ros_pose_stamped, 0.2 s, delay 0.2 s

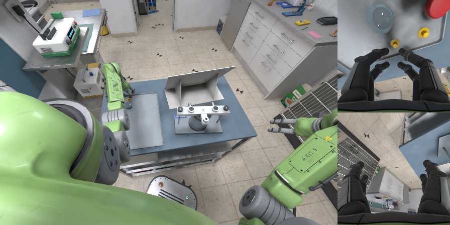R 493 -350 281, 41 -15 -90, 3 99 -15, 126, tips 18 -74 147, 18 74 147, -18 74 147, -18 -74 147. L 544 535 55, 21 3 -98, -13 99 0, 20, tips 18 18 147, 18 -18 147, -18 -18 147, -18 17 146. Base. Head 23 57. Camera 97 28 760, 50 21 -84, 39 -92 0
right_pose: {position: {x: 0.4932, y: -0.3495, z: 0.2808}, orientation: {x: 0.000, y: 0.975, z: -0.078, w: 0.210}}
right_gripper: {position: 0.1261}
right_thumb: {thumb_x: 0.0184, thumb_y: -0.0739, thumb_z: 0.1467}
right_index: {index_x: 0.0184, index_y: 0.0737, index_z: 0.1467}
right_middle: {middle_x: -0.0184, middle_y: 0.0737, middle_z: 0.1467}
right_ring: {ring_x: -0.0184, ring_y: -0.0737, ring_z: 0.1467}
left_pose: {position: {x: 0.5441, y: 0.5355, z: 0.0548}, orientation: {x: -0.063, y: 0.992, z: 0.006, w: 0.107}}
left_gripper: {position: 0.0201}
left_thumb: {thumb_x: 0.0183, thumb_y: 0.0180, thumb_z: 0.1467}
left_index: {index_x: 0.0184, index_y: -0.0182, index_z: 0.1466}
left_middle: {middle_x: -0.0184, middle_y: -0.0176, middle_z: 0.1467}
left_ring: {ring_x: -0.0184, ring_y: 0.0174, ring_z: 0.1465}
base: {forward: 0.0000, left: 0.0000, turn_left: 0.000}
head: {pan: 0.406, tilt: 0.998}

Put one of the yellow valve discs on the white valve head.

right_pose: {position: {x: 0.4933, y: -0.3493, z: 0.2808}, orientation: {x: 0.000, y: 0.975, z: -0.078, w: 0.209}}
right_thumb: {thumb_x: 0.0184, thumb_y: -0.0738, thumb_z: 0.1467}
right_ring: {ring_x: -0.0184, ring_y: -0.0736, ring_z: 0.1467}
left_pose: {position: {x: 0.5449, y: 0.5367, z: 0.0312}, orientation: {x: -0.059, y: 0.993, z: 0.006, w: 0.107}}
left_gripper: {position: 0.0205}
left_thumb: {thumb_x: 0.0183, thumb_y: 0.0181, thumb_z: 0.1467}
left_index: {index_x: 0.0184, index_y: -0.0185, index_z: 0.1467}
left_middle: {middle_x: -0.0184, middle_y: -0.0176, middle_z: 0.1466}
left_ring: {ring_x: -0.0184, ring_y: 0.0177, ring_z: 0.1466}
head: {pan: 0.404, tilt: 0.998}
